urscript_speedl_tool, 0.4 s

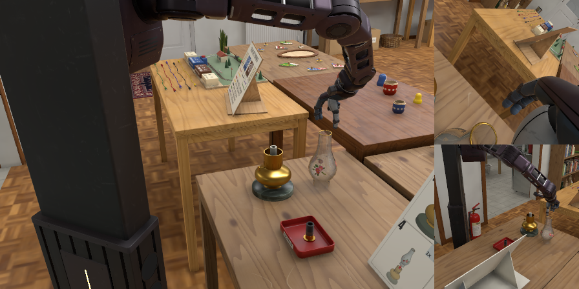R 305 459 1068, -1 100 0, -38 0 92, 64, tips 12 1 104, 20 78 105, 5 78 106, -9 34 56, -18 32 50. Base. Camera 684, -2 44 90, 100 5 0

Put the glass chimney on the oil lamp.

speedl(in_tool([-0.004, -0.002, 0.002, 0.00, 0.01, -0.01]), a=5)
rq_move(52)
set_thumb([0.000, 0.000, 0.000])
set_index([0.000, 0.000, 0.000])
set_middle([0.000, 0.000, 0.000])
set_ring([0.000, 0.000, 0.000])
set_little([0.000, 0.000, 0.000])
set_base([0.000, 0.000, 0.000])
